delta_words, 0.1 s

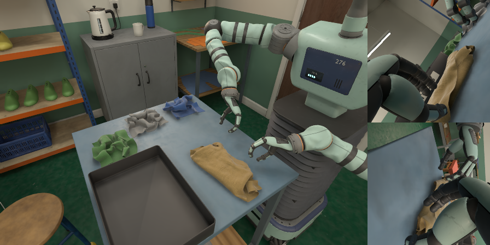R 169 513 652, -40 88 -25, 52 0 -85, 49, tips 13 9 104, 18 69 105, 3 70 106. L 245 527 499, -60 79 -11, 80 59 -13, 24, tips 13 -21 104, 18 -58 106, 4 -57 105. Base. Camera 576, -1 60 80, 100 1 0

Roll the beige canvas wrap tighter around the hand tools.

R left 1 away 2 close 1t500500500i500500500m500499500 L left 8 down 7 away 3 tipaway 2 ccw 8 tipleft 3 open 1t500500500i500500500m500500500
